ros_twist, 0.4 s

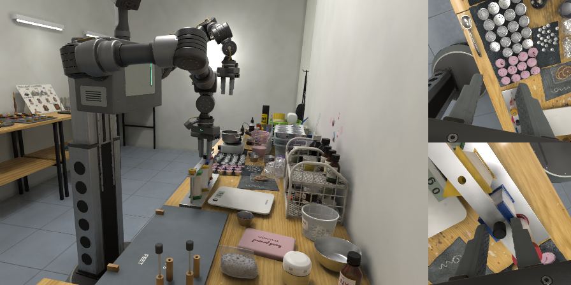R 423 0 139, 1 1 -100, -96 27 -1, 27. L 401 350 370, 0 0 -100, 92 -40 0, 40. Base. Camera 803 -1037 461, -31 92 -24, 95 32 4

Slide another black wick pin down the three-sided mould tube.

right_twist: {linear: {x: 0.000, y: 0.000, z: 0.042}, angular: {x: 0.00, y: 0.00, z: 0.00}}
right_gripper: {position: 0.030}
left_twist: {linear: {x: 0.000, y: 0.000, z: 0.000}, angular: {x: 0.00, y: 0.00, z: 0.00}}
left_gripper: {position: 0.040}
cmd_vel: {linear: {x: 0.000, y: 0.000}, angular: {z: 0.000}}
